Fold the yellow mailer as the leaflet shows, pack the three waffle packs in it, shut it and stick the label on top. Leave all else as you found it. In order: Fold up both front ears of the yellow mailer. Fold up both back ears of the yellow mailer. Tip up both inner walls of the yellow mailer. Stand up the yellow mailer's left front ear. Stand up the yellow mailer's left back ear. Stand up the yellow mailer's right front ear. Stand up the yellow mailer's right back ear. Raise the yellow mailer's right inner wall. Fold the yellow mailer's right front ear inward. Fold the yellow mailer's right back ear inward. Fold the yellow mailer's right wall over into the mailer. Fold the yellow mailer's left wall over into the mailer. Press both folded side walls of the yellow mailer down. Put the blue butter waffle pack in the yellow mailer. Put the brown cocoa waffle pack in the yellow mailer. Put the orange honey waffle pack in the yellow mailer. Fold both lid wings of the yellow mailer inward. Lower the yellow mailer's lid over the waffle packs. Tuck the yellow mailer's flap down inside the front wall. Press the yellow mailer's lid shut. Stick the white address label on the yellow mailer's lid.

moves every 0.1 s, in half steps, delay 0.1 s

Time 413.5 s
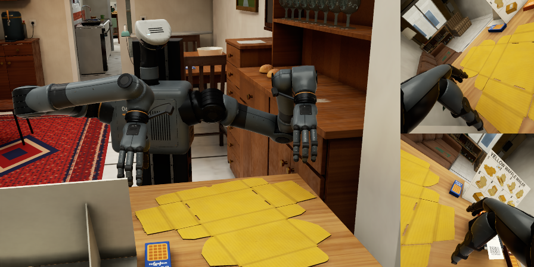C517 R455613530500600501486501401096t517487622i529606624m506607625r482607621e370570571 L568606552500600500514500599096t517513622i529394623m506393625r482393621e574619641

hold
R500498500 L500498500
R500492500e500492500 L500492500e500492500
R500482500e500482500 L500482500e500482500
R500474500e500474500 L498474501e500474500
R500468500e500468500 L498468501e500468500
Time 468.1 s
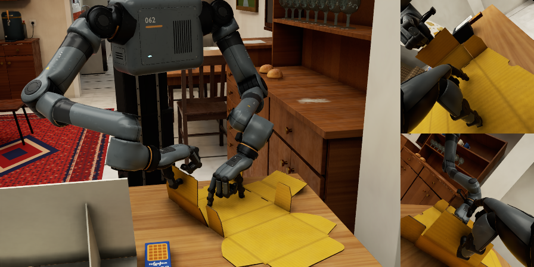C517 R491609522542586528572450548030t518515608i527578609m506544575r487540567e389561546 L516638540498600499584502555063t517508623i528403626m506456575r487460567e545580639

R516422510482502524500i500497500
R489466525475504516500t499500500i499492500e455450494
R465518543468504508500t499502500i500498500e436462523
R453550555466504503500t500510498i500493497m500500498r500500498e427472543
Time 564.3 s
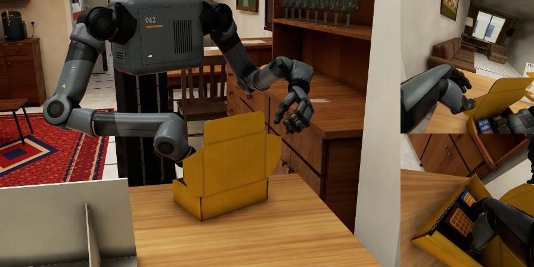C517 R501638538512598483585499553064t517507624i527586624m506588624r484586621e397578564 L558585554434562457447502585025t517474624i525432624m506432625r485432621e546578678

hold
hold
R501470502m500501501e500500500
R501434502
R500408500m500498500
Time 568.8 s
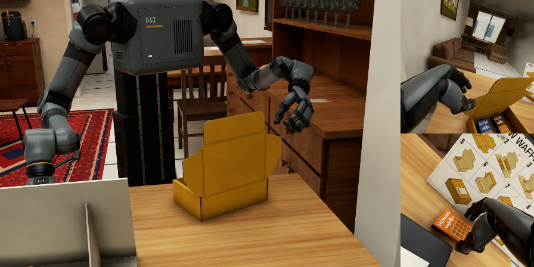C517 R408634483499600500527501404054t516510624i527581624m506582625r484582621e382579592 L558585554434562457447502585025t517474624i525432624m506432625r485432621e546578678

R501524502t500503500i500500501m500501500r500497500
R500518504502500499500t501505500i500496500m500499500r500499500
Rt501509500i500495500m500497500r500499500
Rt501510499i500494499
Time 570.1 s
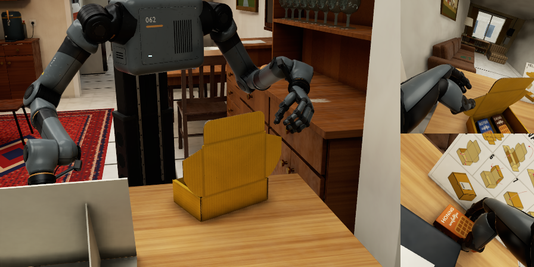C517 R408638483499600500527500404053t517511624i527581625m506581624r484580621e371570588 L558585554434562457447502585025t517474624i525432624m506432625r485432621e546578678

hold
hold
hold
R500472500
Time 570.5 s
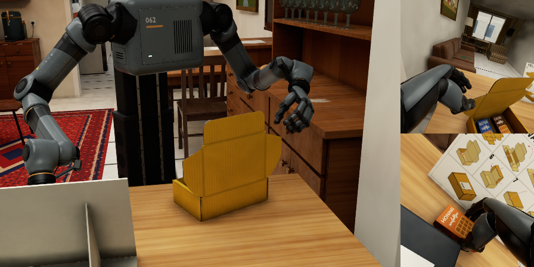C517 R408638483500600500527500404053t517511624i527581625m506581624r484580621e368567586 L558585554434562457447502585025t517474624i525432624m506432625r485432621e547578678

R501440502
R502410499
R506402504
R528414518500496500500t500516498m500495499e476470500
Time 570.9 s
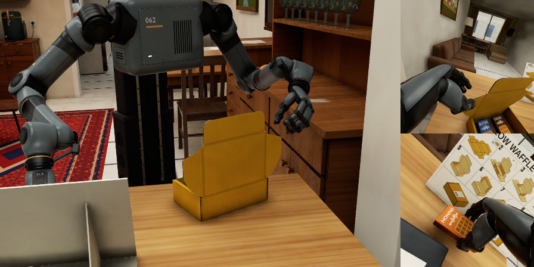C517 R408621483500600500526500404053t517511624i527581625m506581624r484580621e363562587 L558585554434562457447502585025t517474624i525432624m506432625r485432621e547578678

R554436535500494500500e486482504
R573464548500492500500
R583488554500490500500
R586498557502488499500
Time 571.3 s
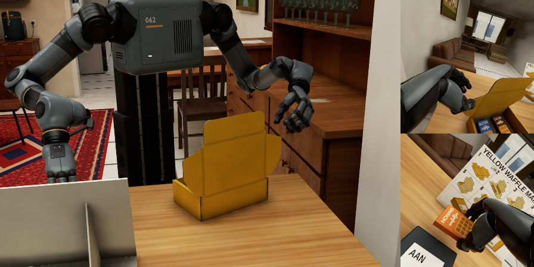C517 R422613493499600500532500405053t516511624i527580625m506581624r484580621e362561589 L558585554434562457447502585025t517474624i525432624m506432625r485432621e547578678

R589500558502488499500
R587500559500490500500
R586498557500490500500
R588500556500490500500
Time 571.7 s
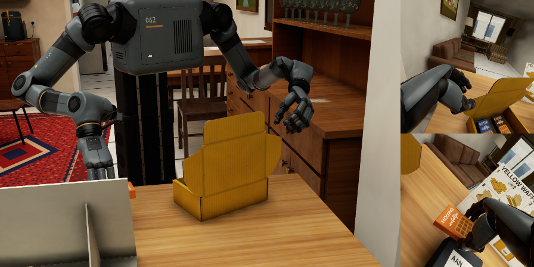C517 R444613507499600500540500409053t516511624i527580625m506581624r484580621e367566590 L558585554434562457447502585025t517474624i525432624m506432625r485432621e546578678

R590500555501490497500
R590502555501490497500
R589502553500492500500
R590504551500492500500
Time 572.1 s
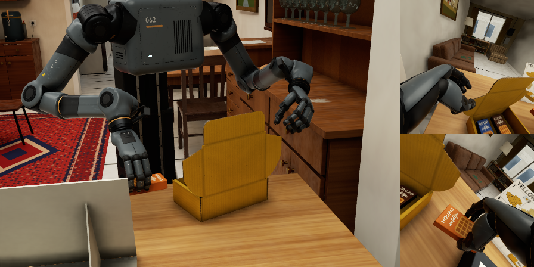C517 R463613519499600500546500411053t516511624i527580625m506581624r484580621e375574588 L558585554434562457447502585025t517474624i525432624m506432625r485432621e546578678

R592506550502494499500e551532481
R592506550502494499500e555532481
R591506548e561534485
R591506548501496497500
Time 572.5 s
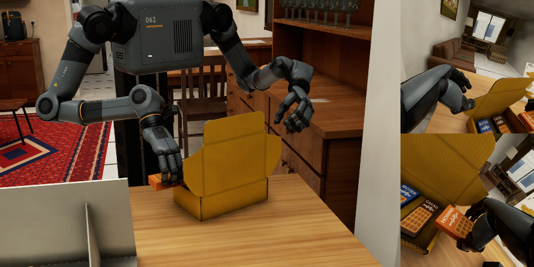C517 R480615528499600500549500413053t516511624i527580625m506581624r484580621e387581585 L558585554434562457447502585025t517474624i525432624m506432625r485432621e546578678

R593506547501494497500
R593506547500494500500
R591506548500496500500
R579504542500496500500
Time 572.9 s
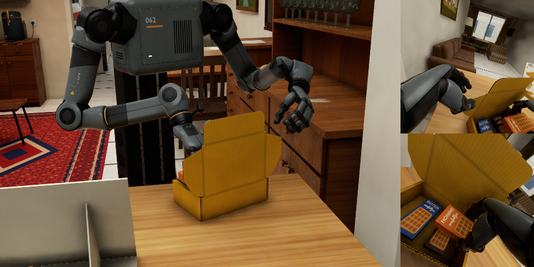C517 R503616540500600500552500415053t516511624i527580625m506581624r484580621e403587583 L558585554434562457447502585025t517474624i525432624m506432625r485432621e547578678

R564504534
R538502520
R512500507501498497500
hold
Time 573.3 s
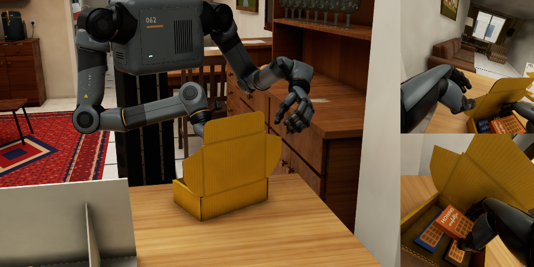C517 R509617543500600500554500416053t516511624i527580625m506581624r484580621e411588583 L558585554434562457447502585025t517474624i525432624m506432625r485432621e546578678

hold
R497500499500500500500
R500500500
R500512500
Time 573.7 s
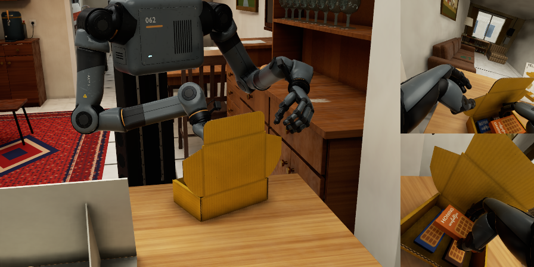C517 R509617543500600500554500416053t516511624i527580625m506581624r484580621e410588583 L558585554434562457447502585025t517474624i525432624m506432625r485432621e547578678

R499532498
R497550499e490498498
R497560499e490498498
R499554498
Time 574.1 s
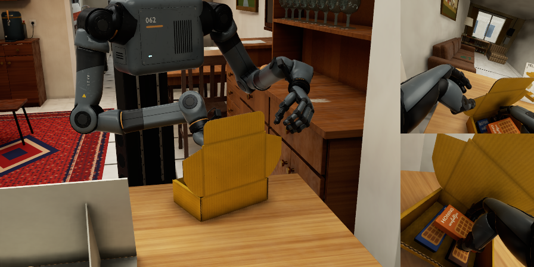C517 R509627543500600500554500416053t516511624i527580625m506581624r484580621e409588583 L558585554434562457447502585025t517474624i525432624m506432625r485432621e547578678

R499538498
R500522500500500500500t501508500i500495500m500498500r500499500
Rt501500500i500500501m500499500r500499500
Rt500499500i500501500m500501500r500501500
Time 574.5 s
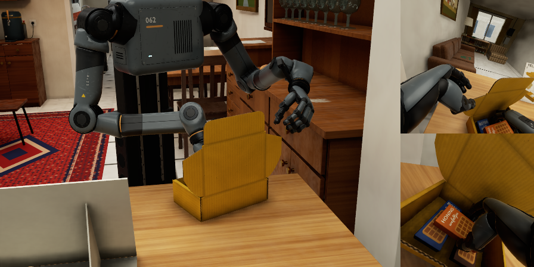C517 R509631543500600500554500416054t516510624i527581625m506581624r484580621e408588584 L558585554434562457447503585025t517474624i525432624m506432625r485432621e547578678

Rt500499500i500502500m500502500r500502500
Rt500499500i500502499m500503500r500503500
Rt500498500i500503500m500503500r500503500
Rt500496500i500503500m500504500r500504500
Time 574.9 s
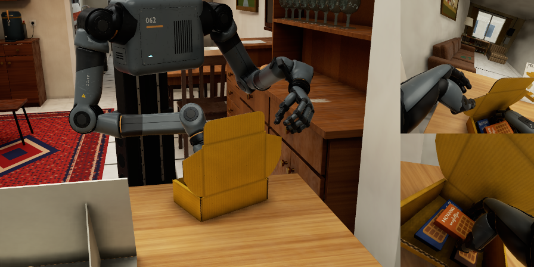C517 R509632543500600500554500416059t516508624i527584625m506584624r484583621e408588584 L558585554434562457447502585025t517474624i525432624m506432625r485432621e547578678

Rt500497500i500503500r500504500
Rt500499500
hold
Rt500501500
hold
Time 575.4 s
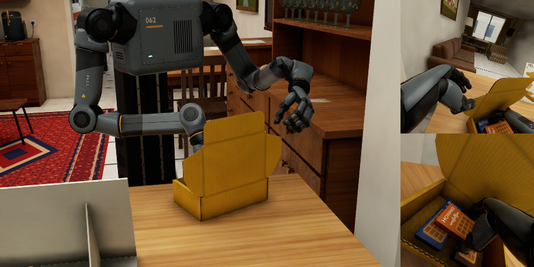C517 R509632543500600500554500416064t516506624i527587625m506586624r484587621e408588584 L558585554434562457447502585025t517474624i525432624m506432625r485432621e547578678

hold
R500476500 L491494518t500505500i500495500m500495500r500495500
R498448501t500502500i500499500m500497500r500498500 L482486537t500508500i501493500m500493500r499493500
R495428509t500508500i499493500m500492500r501492500 L479482545
R490420516t500511500i499489500m500489500r501489500 L480484542
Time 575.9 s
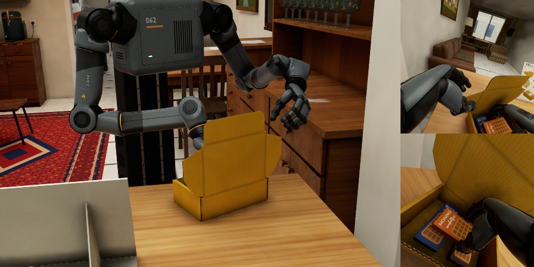C517 R509623543500600500554500416059t517509624i527585625m506583624r484584621e408588584 L555582560434562457447502585038t517480624i526426625m506426625r485425621e544577684

R488428521t500510500m500495500r500495500e500498500 L485490525
R485444520t500503500m500496500r500495500e497498499 L494496507
R492470511t500498500m500499500
R497492504t500502500i500496500m500498500
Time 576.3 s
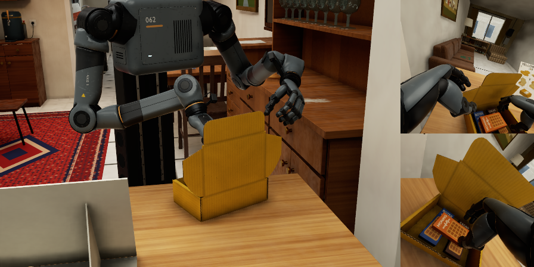C517 R506611547500600500554500416043t516516624i526576625m506576624r485576621e408588584 L553581563434562457447502585040t517482624i526425624m506425625r485425621e542576687

Rt500501500i500499500
Rt501504500i500498500m500499500
Rt500501500i500501500 B499500499
B494500490
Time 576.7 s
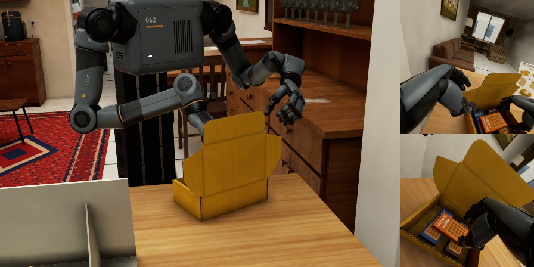C517 R506611547500600500554500416039t517519624i526574625m506575624r485575621e408588584 L553581563434562457447502585040t517482624i526425624m506425625r485425621e542576687

L500500500 B484500474
L496498502 B473501456
R494496505 B464502441
B459503433
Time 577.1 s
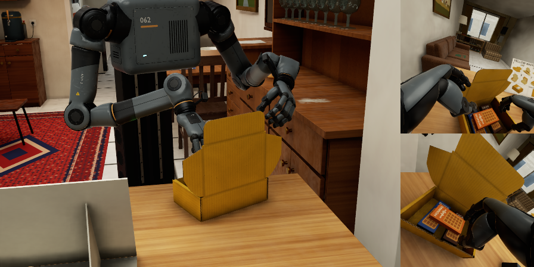C517 R490611551500600501544501410040t517519624i526574625m506575624r485575621e397588599 L539582562430562465457502590040t517482624i526425624m506425625r485425621e542576686

R495498503 L496498502 B457503433
B460502438
B466502449
B476501462
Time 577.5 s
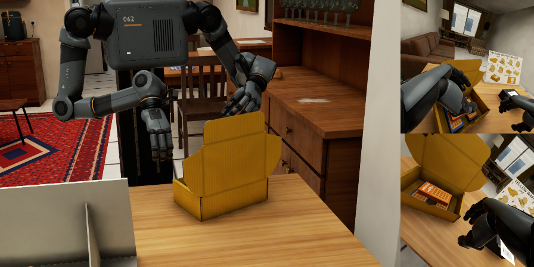C517 R462611563500600500525500403040t517518624i526574625m506575624r485575621e382588626 L512581564424562479476503597040t517482624i526425624m506425625r485425621e541576685

R503502496 L504502498 B487501481
R505502496
hold
hold
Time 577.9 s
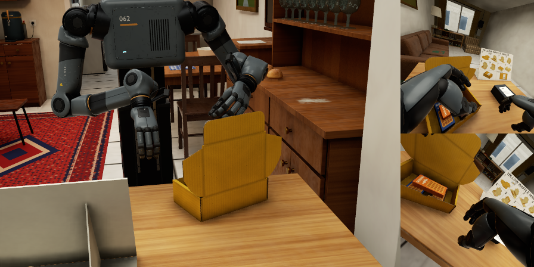C517 R460611564500600500523500403040t517518624i526574625m506575624r485575621e380588631 L510581564424562481478502597040t517482624i526425624m506425625r485425621e540576685

hold
hold
L499498503
hold
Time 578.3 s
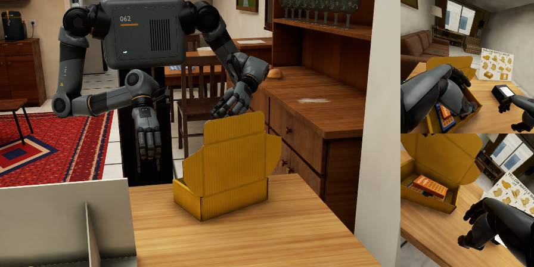C517 R460611565500600500523500403040t517518624i526574625m506575624r485575621e380588631 L510581564424562481477503597040t517482624i526425624m506425625r485425621e540576685

hold
hold
R501498497500498500500t500501500i500498500r500499500 L500498500499500498500r500501500 B500500500
R503494483500486496500t500505500i499494500m500495500r501494500 L497494495500502485500t500505500i501495500m500494500r500495500
